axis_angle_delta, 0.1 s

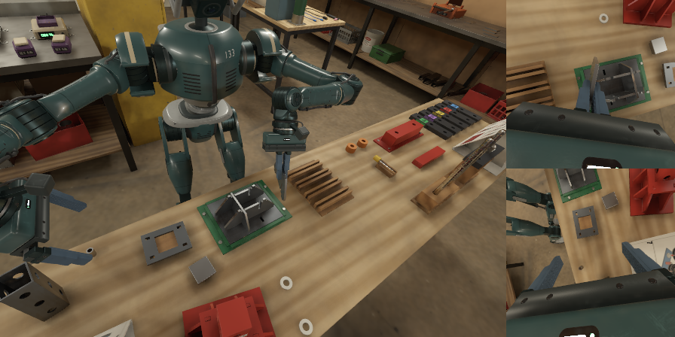R 527 -377 210, -5 48 -87, 100 8 -1, 110. L 477 98 149, 47 -13 -87, -28 -96 0, 6. Base. Camera 851 -211 651, -60 34 -72, 40 91 10

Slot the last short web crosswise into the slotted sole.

right position: 0.0 0.0 0.0
left position: -0.2 -2.8 0.4; rotation: 0.00 0.00 1.00 10.0; gripper: 0.0
base: 0.0 0.0 0.0
